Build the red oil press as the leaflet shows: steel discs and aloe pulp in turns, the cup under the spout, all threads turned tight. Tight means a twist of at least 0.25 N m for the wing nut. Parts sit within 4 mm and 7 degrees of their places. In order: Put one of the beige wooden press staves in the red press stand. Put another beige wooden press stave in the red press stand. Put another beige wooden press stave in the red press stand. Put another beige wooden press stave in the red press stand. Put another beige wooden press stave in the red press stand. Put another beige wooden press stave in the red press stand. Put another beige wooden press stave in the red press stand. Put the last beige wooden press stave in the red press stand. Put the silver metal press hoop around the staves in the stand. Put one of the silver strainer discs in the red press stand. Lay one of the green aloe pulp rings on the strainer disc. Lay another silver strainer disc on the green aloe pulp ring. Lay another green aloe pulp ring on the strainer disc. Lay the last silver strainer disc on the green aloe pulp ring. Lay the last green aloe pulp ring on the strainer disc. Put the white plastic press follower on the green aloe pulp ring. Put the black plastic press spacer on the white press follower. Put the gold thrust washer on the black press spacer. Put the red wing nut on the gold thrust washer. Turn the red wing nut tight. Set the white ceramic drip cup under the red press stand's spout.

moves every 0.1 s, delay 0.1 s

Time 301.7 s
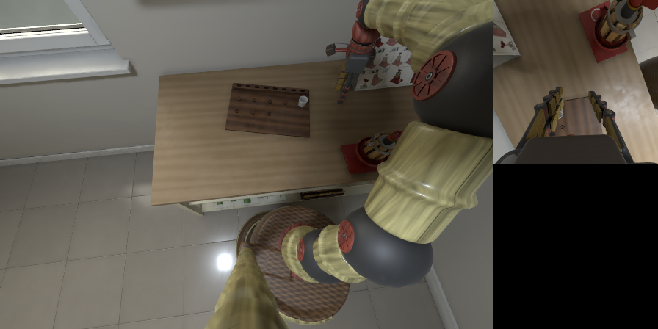C569 R588643380517598495476499403057e560538286

R461518543500500497500
R464523540500499497500
R469529534501499497500
R477534525501500498500
R485537517501500499500
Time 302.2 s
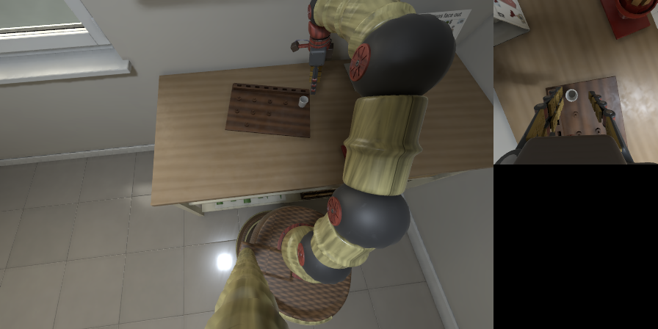C569 R571656399524597494476500403057e553550305

R492537508
R497534503
R500524500501500500500
R501514499
R501505499
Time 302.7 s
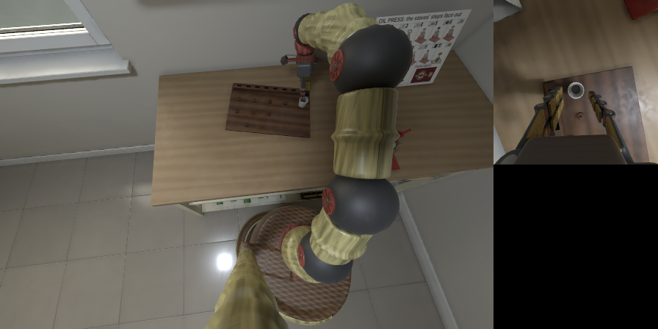C569 R568672402524597494476500403057e552557312

hold
hold
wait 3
R502498498
R503498498
hold
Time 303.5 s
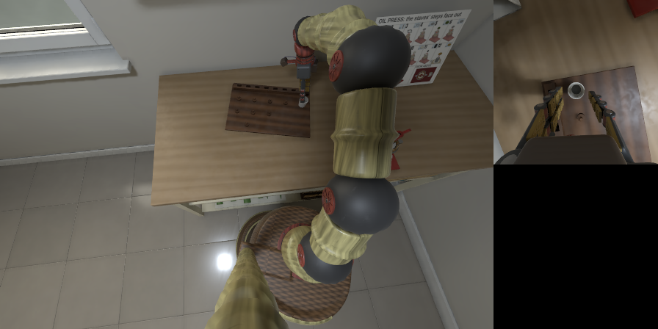C569 R568672402524597494477500403057e552557312

hold
hold
R502503498
R503508498
R505516498
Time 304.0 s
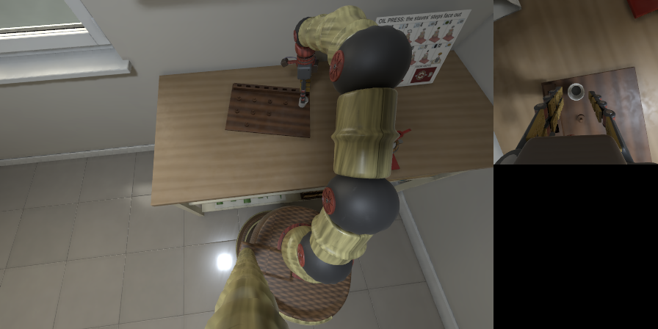C569 R569673402524597494477500403057e552557312

R506519498
R506518497
R505512498
hold
R501500498
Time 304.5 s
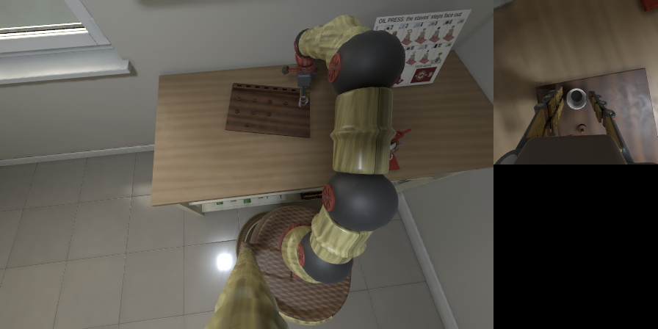C569 R571682401524597494476500403057e553561315

hold
R500498498500500500480
R500498499
hold
hold
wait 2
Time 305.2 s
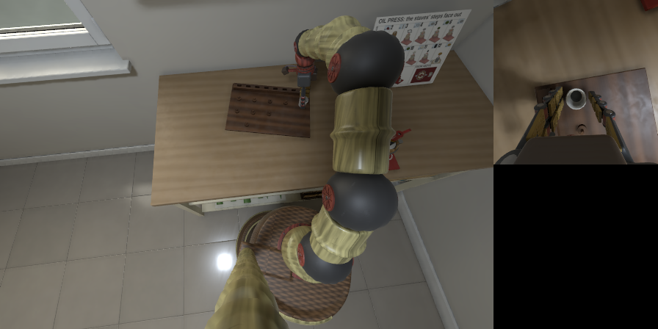C569 R571682401524597494477500403056e553561315

hold
hold
hold
hold
R501493499
R502486498500499500500
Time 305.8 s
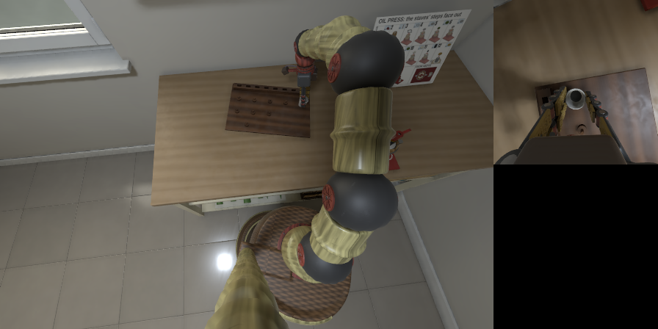C569 R571682401524597494476500403040e553561315

R504475497499497501500
R508467493498492502500
R516463488497484503500
R525464482495476505500
R530469479494470506500
